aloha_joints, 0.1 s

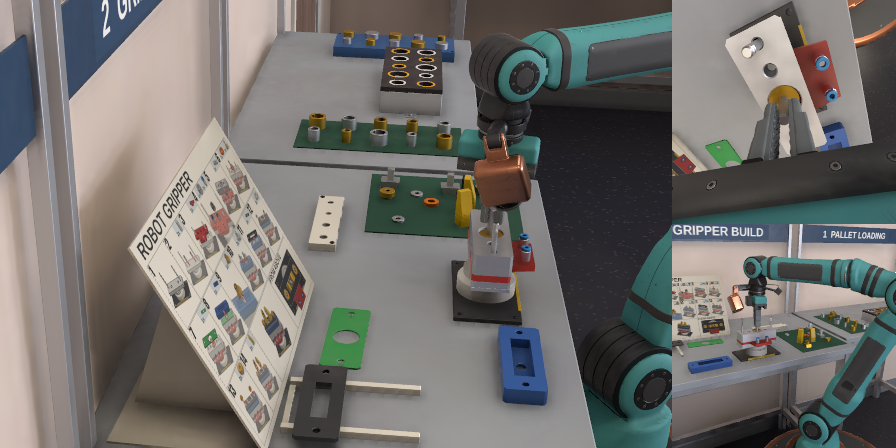R joints -19 -28 121 0 88 -51, 351 101 131, 0 0 -100, -94 34 0, 11. Camera 729 1506 798, -9 -90 -43, -100 9 3
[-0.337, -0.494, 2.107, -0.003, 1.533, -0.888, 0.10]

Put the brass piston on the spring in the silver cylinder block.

[-0.337, -0.495, 2.116, -0.003, 1.524, -0.888, 0.00]
